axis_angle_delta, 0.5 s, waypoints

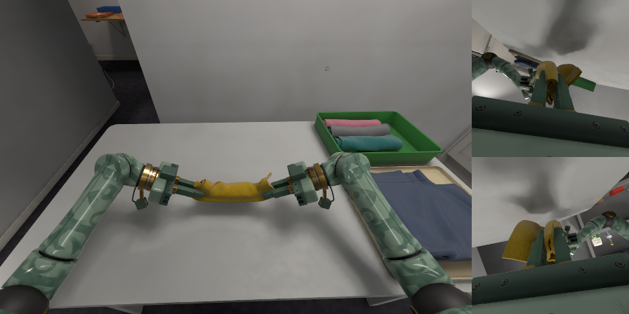R 488 -88 89, -1 88 -47, -98 7 16, 13. L 492 102 87, 1 -89 -47, 98 9 -15, 12. Base. Head 0 45. Camera 192 0 523, 71 0 -71, 0 -100 0

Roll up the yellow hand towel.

right position: 0.7 -0.1 -2.2; rotation: -0.28 -0.83 0.48 13.5; gripper: 0.8
left position: 0.7 0.2 -2.1; rotation: 0.33 -0.81 -0.49 14.2; gripper: 0.7
base: 0.0 0.0 0.0
head: -0.1 -0.1
